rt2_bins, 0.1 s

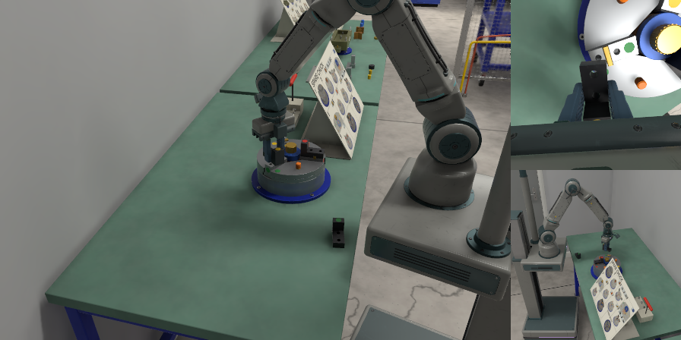R 500 48 989, 0 0 -100, -49 -87 0, 30. Base. Camera -47 1029 1679, 44 -71 -55, -86 -51 -4

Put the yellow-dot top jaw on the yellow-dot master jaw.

0 133 110 132 127 129 119 255 128 128 128
